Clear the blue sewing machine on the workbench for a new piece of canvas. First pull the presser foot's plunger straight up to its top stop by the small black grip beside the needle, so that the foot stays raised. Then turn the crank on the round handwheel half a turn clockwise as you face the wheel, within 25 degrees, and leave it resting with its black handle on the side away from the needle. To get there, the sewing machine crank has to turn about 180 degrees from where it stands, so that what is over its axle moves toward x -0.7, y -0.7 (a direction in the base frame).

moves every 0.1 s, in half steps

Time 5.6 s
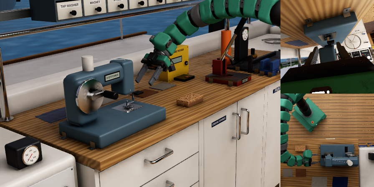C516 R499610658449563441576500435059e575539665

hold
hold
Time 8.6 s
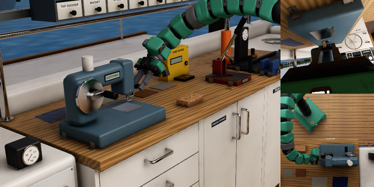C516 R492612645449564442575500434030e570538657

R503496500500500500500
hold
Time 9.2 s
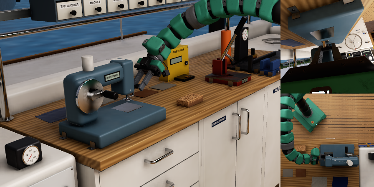C516 R492612645449564442575499434030e570538657

hold
hold
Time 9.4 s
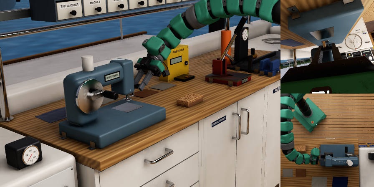C516 R492612645449564442575499434030e570538657

R503496500500500500514
hold
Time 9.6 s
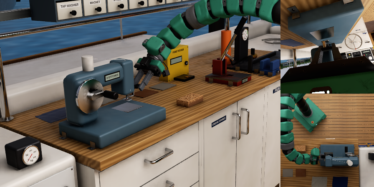C516 R492612645449564442575499434030e570538657

hold
hold
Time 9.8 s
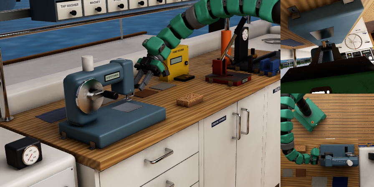C516 R492612645449564442575499434030e570538657

hold
hold
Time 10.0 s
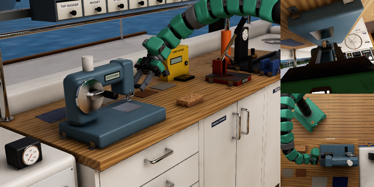C516 R492612645449564442575499434044e570538657

hold
R500498500
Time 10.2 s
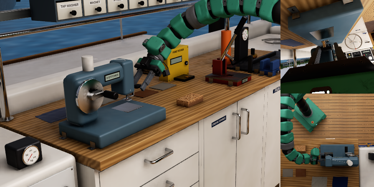C516 R492612645449564442575499434044e570538657

R503494503500500500507
R515478511500504503500
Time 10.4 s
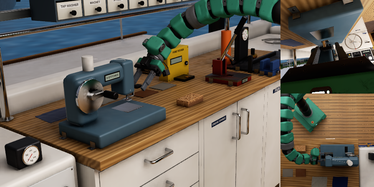C516 R492611645450564442575499434051e570538657

R529462517500508503500
R536458511500516500500
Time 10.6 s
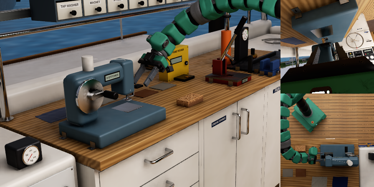C516 R495608647447563443573500432051e575533659

R537462502500524500500
R536466487499528501500
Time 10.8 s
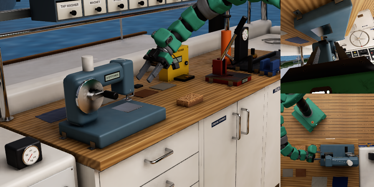C516 R500603647440563450564501423051e582527660

R530468471499530501500
R522470456499532499500
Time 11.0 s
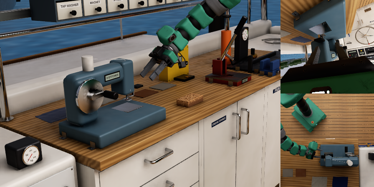C516 R503600643434562458554501416051e590521660

R516474446499532499500
R509480438500534500500
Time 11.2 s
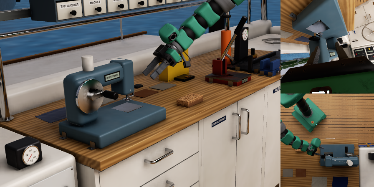C516 R504597636429562467543501410051e595517657

R501482435499536501500
R497484436499536501503
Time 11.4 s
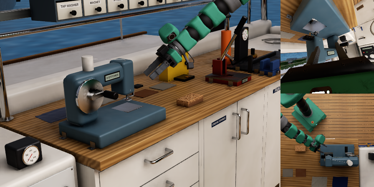C516 R504596630424562477529501404051e599516653

R492486437500536500500
R488488436500536500500
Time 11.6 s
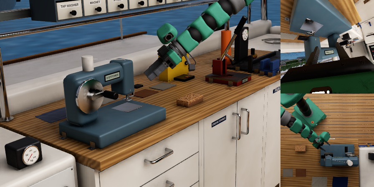C516 R502594623422562488516501401054e600518647

R484490437501536501500e481514437
R483492435501536501500e465502424
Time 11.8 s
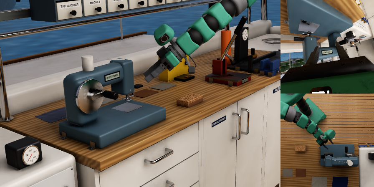C516 R501594615421562498503501400054e598519641

R477490441500538503500e452488409
R472490442500538503500
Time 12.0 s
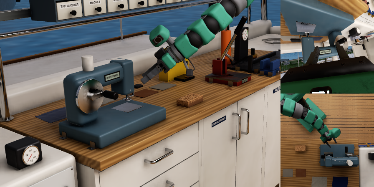C516 R498593609422561509489500401054e593518631

R470490442501536501500e434472374
R468492443503538503500e436474364
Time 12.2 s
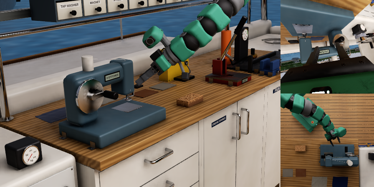C516 R496593604423562517478500402054e587515619

R465492443503538503500
R464496444501538501500
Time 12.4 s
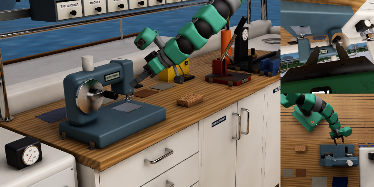C516 R491593597427561531461500408054e581514605

R461498449503538503500
R456498451501536504500
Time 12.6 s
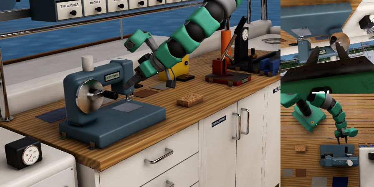C516 R487594591432562540449500414054e575515590

R458502462504532504500
R462502475504526504503
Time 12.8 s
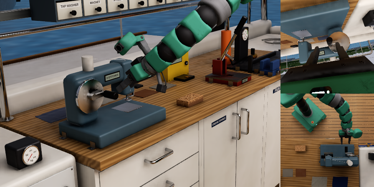C516 R483595588438561548439501421054e571518576

R468506488504518504500
R475504498502510506500
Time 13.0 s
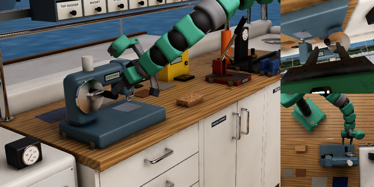C516 R480596588441561553434501425057e568521567

R486500499
hold
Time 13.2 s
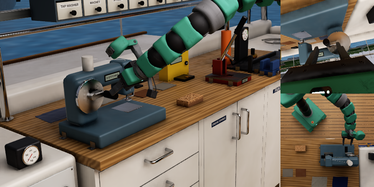C516 R479596588440560553434500425057e567523565

hold
hold
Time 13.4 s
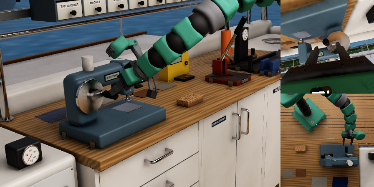C516 R478596587440560553434500425057e567523565

hold
hold
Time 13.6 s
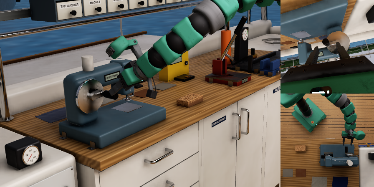C516 R478596587440559553434500425057e567523565

hold
R488508516500500500492
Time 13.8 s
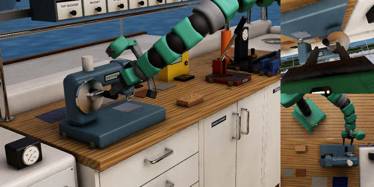C516 R478596588439559553434500425057e567523565

R474522531500500500484
R467534538
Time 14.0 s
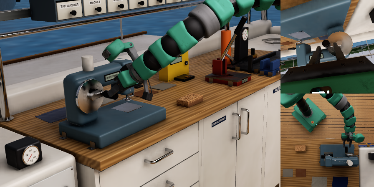C516 R474600592440560553434500425041e565526565

R467534535500498500495
R470528532
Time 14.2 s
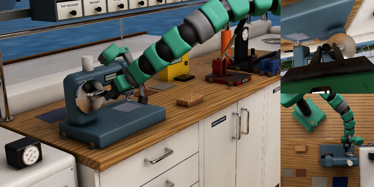C516 R472603595440560553434501425036e561530565

R479518524
R490508509
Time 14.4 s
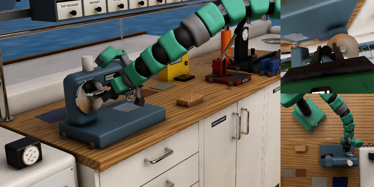C516 R469606598440560553434501425036e559533566

hold
hold
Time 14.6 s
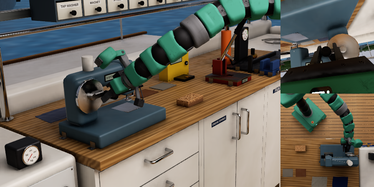C516 R468606598440560553434500425036e559534566

R501498499499498501486
hold
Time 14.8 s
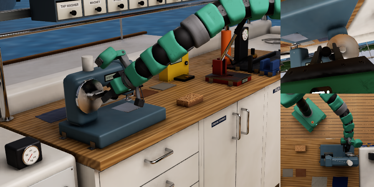C516 R468606598439560552434500425034e559533566

R501496501
hold
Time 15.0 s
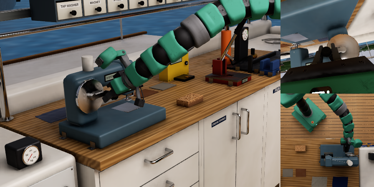C516 R468606598439560552434500424026e559533567

R500498500
R500506500501500501495
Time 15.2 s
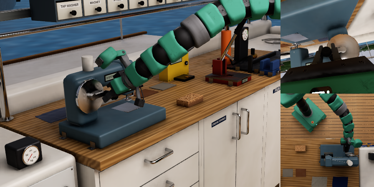C516 R468606598439560552434499425026e559534567

R499518499
R493534493501500499500
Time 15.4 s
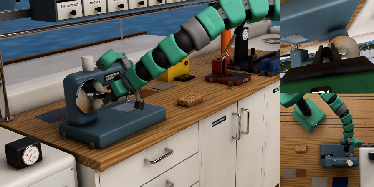C516 R468609598439559553434500425026e559536566

R487540485
R482536476
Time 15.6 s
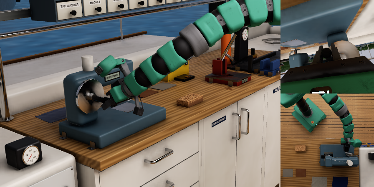C516 R467614596439559553434499425026e558540564

R475530469
R468518461500500497506
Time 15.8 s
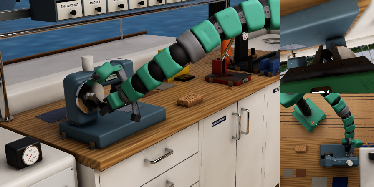C516 R465617595440559553434500425026e555544561

R464506457500498500505
R467494457
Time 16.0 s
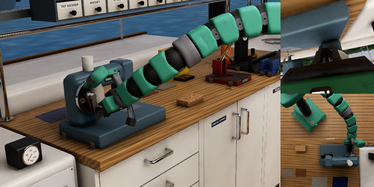C516 R461619590440560553434500425026e552547558

R467484457
R468472458
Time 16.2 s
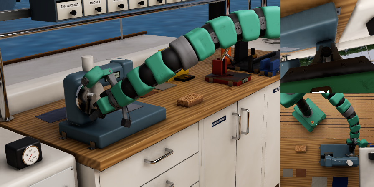C516 R457618585440560553434500425026e550548555

R474468464
R479460470
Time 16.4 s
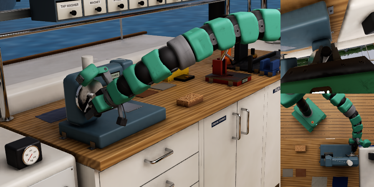C516 R454615582440560553434500425026e549549553

R483454475
R490454482
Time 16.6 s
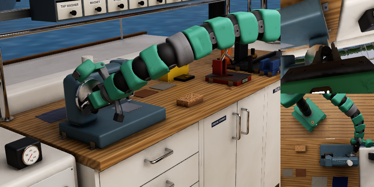C516 R452611580440560553434500425026e548548552

R495458488
R499462493
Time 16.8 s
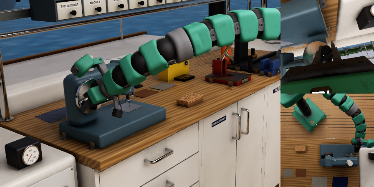C516 R452607579440560553434500425026e548545552

R500472497
R501482499
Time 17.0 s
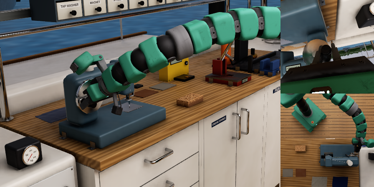C516 R452605579439560552434499425026e548544552

hold
hold
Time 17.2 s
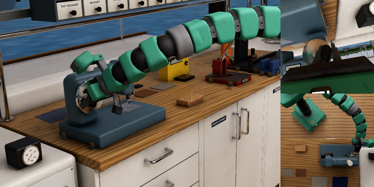C516 R452605579439560552434499425026e548543552

R503496500500500500500
hold
